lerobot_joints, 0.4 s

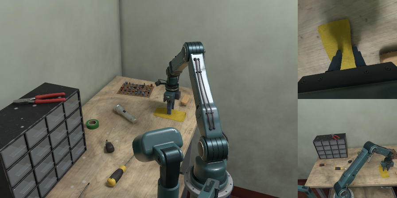R joints 58 43 90 0 48 -56, 275 -441 20, 0 0 -100, -4 -100 0, 32. Camera -58 804 804, 30 -82 -49, -94 -35 1
{"j1.pos": 58.1, "j2.pos": 42.7, "j3.pos": 90.0, "j4.pos": -0.1, "j5.pos": 47.5, "j6.pos": -55.5, "grip.pos": 29}

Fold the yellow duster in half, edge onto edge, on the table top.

{"j1.pos": 58.3, "j2.pos": 40.5, "j3.pos": 88.2, "j4.pos": -0.1, "j5.pos": 51.5, "j6.pos": -55.8, "grip.pos": 44}
